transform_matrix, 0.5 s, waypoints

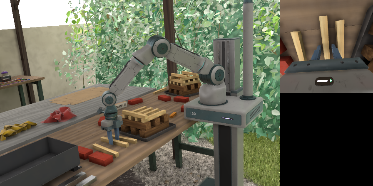R 570 -301 18, 0 1 -100, -100 -2 0, 36. Base. Camera 1495 692 585, -74 -63 -24, -63 77 -9
matrix: 0.018 -1.000 -0.002 0.570 -1.000 -0.018 0.006 -0.301 -0.006 0.002 -1.000 0.018; gripper: 0.036
base: 0.000 0.000 0.000

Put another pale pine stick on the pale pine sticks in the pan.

matrix: 0.018 -1.000 -0.002 0.570 -1.000 -0.018 -0.001 -0.300 0.001 0.002 -1.000 0.036; gripper: 0.012
